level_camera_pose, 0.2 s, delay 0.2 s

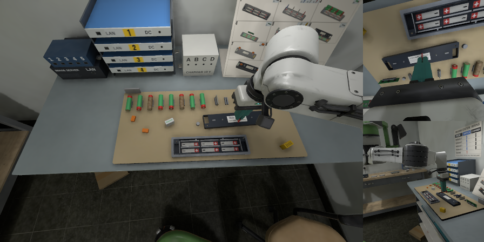R 192 392 207, 0 100 1, -100 0 -4, 1. Base. Head 18 65. Camera 473, 0 91 42, 100 0 0
R548598302500600501400500496001 B500500500 E500500

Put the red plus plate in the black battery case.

R550602282500600500400500496000
